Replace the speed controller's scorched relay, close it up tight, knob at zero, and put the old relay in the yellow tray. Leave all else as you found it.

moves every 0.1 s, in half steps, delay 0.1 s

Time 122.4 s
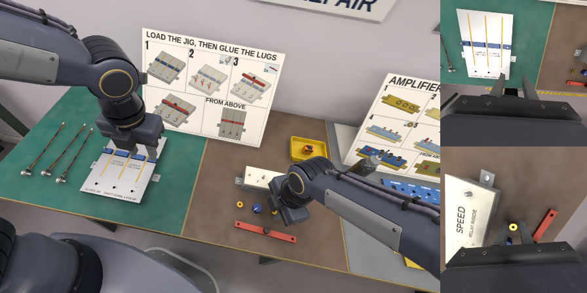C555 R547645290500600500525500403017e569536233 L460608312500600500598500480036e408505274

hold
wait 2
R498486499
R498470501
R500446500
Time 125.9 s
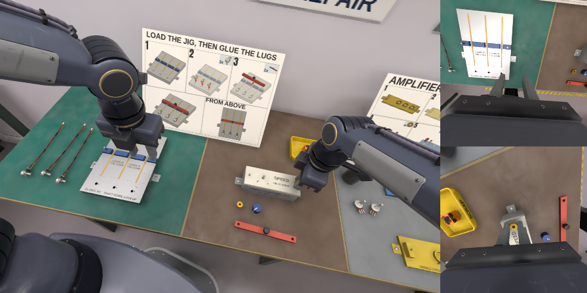C555 R562631306500600500443500418016e565533237 L460608311500600500598500480036e408505274

R498502501500604500500
R498502501500604500500e487492512
R498502501500604500500
R498502501500606500500
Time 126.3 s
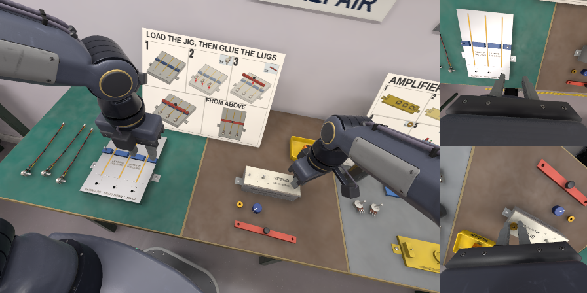C555 R562631305500600500402500479016e562530239 L460608311500600500598500480036e408505274

R498502501500606500500
R498502501502604499500
R498502501502604499500
R500502500502602499500
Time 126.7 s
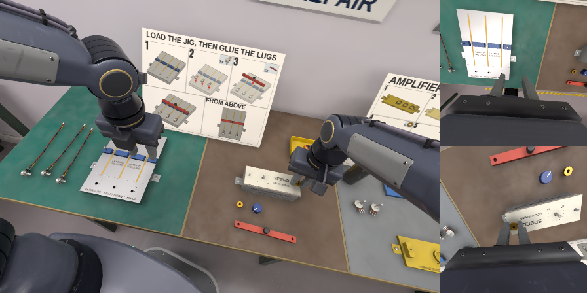C555 R562631305500600500415500552016e557527242 L460608312500600500598500480036e408505274

R500502500500606500500
R500502500500604500500e485494512
R500502500502604499500
R500502500502604499500
